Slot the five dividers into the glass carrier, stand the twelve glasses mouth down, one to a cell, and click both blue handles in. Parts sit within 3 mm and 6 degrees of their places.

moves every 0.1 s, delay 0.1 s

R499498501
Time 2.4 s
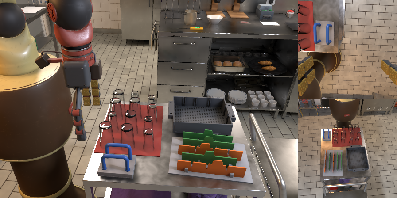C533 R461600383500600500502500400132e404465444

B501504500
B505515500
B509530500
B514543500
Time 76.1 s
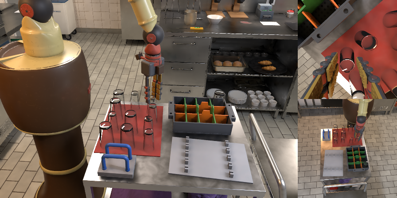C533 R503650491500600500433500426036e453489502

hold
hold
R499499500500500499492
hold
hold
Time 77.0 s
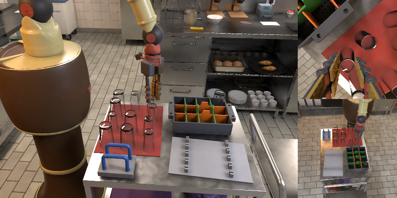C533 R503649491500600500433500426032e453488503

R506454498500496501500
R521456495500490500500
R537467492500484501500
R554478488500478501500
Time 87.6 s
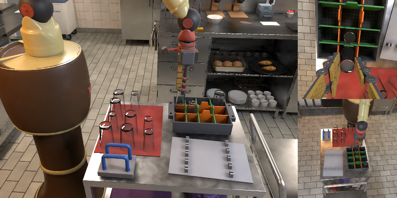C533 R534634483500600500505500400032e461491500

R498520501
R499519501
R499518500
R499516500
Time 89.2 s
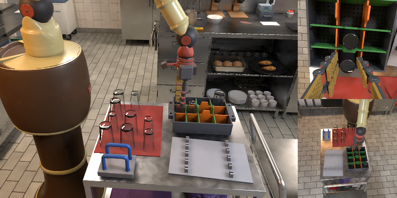C533 R534649483500600500505500400040e467499498

hold
R499492501
R498484500
R494473498500499499500
R486469495500497500517
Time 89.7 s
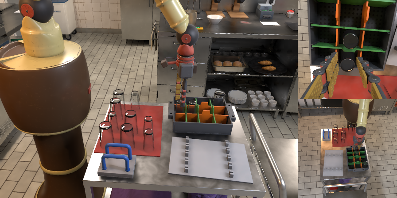C533 R534646483500600500505500400040e465497499

R474474489500495500500
R463484484500492501500
R453494479500490501500
R449498476500489500500
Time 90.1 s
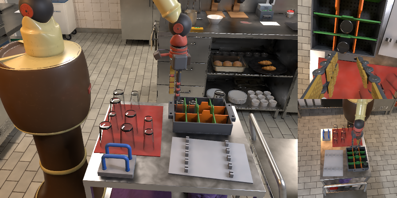C533 R525636479500600500512500401043e456488498

R445500475500489500500
R445499476500488501500
R447498477499489501500
R451499479499489501500
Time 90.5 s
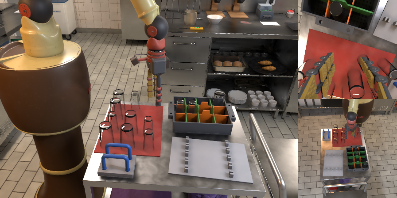C533 R504636469501600500528500404057e445482492

R459499482499491501500
R468500486500493501500
R478499491500495501500
R485499495
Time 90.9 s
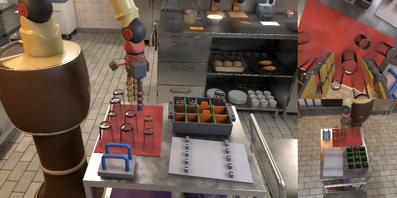C533 R487636461501600500540500408057e436479489

R492498497499499500500
R495498499499499500500
R497498500
hold
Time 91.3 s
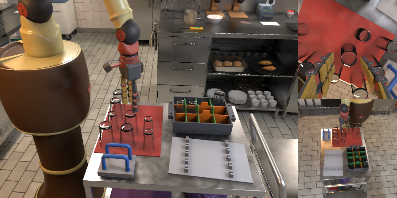C533 R483636459501600500543500410057e434478488

hold
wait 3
R499499502
hold
hold
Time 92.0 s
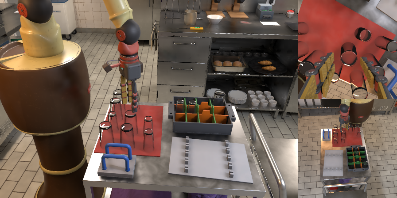C533 R483636459500600500543500410057e434478488

hold
R498503499
R499509498
R499516498
R500519498500500500500
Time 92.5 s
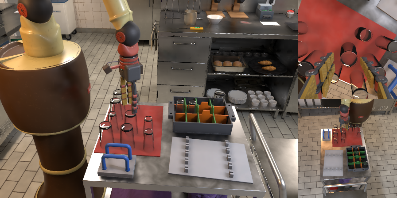C533 R482639459500600500543500410057e436479487

R499517499
R499511500500500500482
R498505501
R499501501
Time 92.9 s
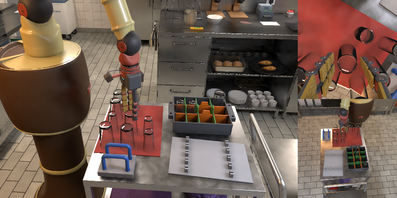C533 R483646458500600500543501410057e440484484

R499499501
R499499501
hold
hold
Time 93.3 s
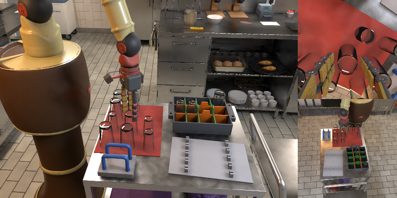C533 R482647458500600500543500410057e440485484

hold
hold
hold
hold
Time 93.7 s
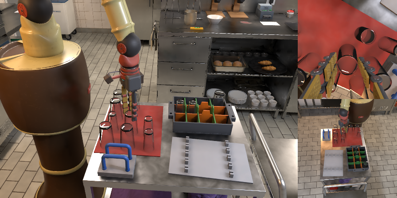C533 R483647458500600500543500410045e440485483

hold
hold
R499498501500500500490
hold
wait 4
